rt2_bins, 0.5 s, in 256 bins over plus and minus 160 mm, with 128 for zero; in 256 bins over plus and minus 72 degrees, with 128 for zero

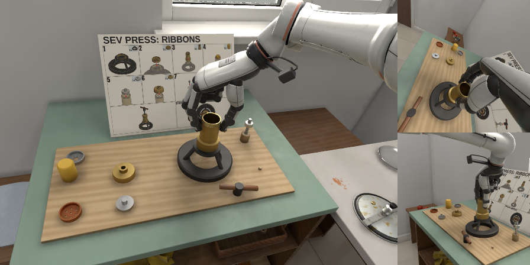R 763 -133 150, -1 1 -100, 56 83 0, 41, tips 20 33 176, 34 95 178, 9 96 177, -14 58 85, -30 57 76. Camera 343 163 559, 64 -40 -65, -46 -88 10

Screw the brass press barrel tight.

0 129 128 128 127 129 61 206 128 128 128 128 128 128 128 128 128 128 130 125 128 129 125
